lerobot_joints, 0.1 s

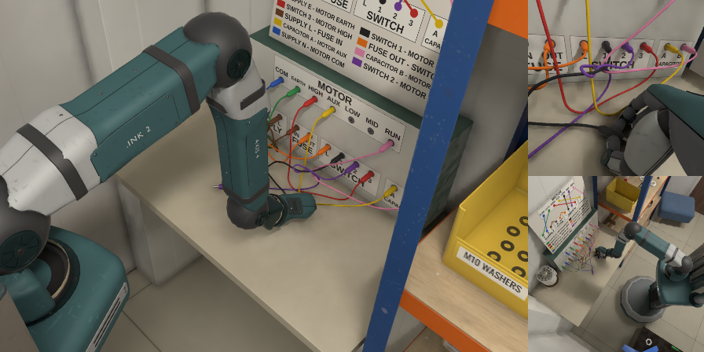R joints 27 72 105 -45 49, 574 -225 798, 51 25 -83, 44 -90 0, 1, tips 17 34 106, 19 57 108, 7 45 63. Torso joints 759. Base. Camera -256 -394 1717, 69 19 -70, 28 -96 1
{"j1.pos": 27.2, "j2.pos": 71.7, "j3.pos": 104.9, "j4.pos": -45.3, "j5.pos": 48.7, "grip.pos": 1, "thumb_x.pos": 17.3, "thumb_y.pos": 34.5, "thumb_z.pos": 106.0, "index_x.pos": 18.5, "index_y.pos": 56.5, "index_z.pos": 108.0, "middle_x.pos": 6.6, "middle_y.pos": 44.6, "middle_z.pos": 63.0, "t1.pos": 759.4, "forward.pos": 0.0, "left.pos": 0.0, "turn_left.pos": 0.0}

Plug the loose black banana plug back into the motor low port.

{"j1.pos": 27.9, "j2.pos": 71.5, "j3.pos": 106.1, "j4.pos": -46.0, "j5.pos": 48.3, "grip.pos": 0, "thumb_x.pos": 17.5, "thumb_y.pos": 38.0, "thumb_z.pos": 104.7, "index_x.pos": 19.3, "index_y.pos": 52.2, "index_z.pos": 105.8, "middle_x.pos": 6.6, "middle_y.pos": 44.9, "middle_z.pos": 63.0, "t1.pos": 759.4, "forward.pos": 0.0, "left.pos": 0.0, "turn_left.pos": 0.0}
